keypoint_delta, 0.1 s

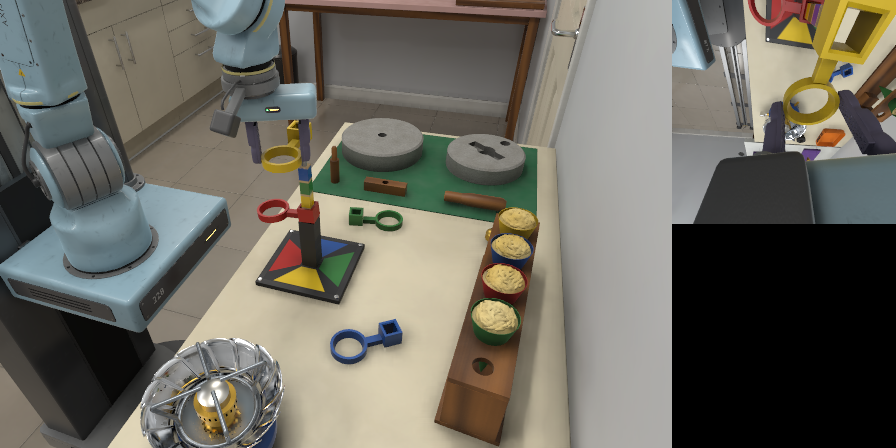R -108 308 562, 1 100 -1, 100 -1 3, 53. Base. Camera 568, -2 61 79, 100 3 0

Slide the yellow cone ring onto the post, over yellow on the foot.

R501522499506500501495500501
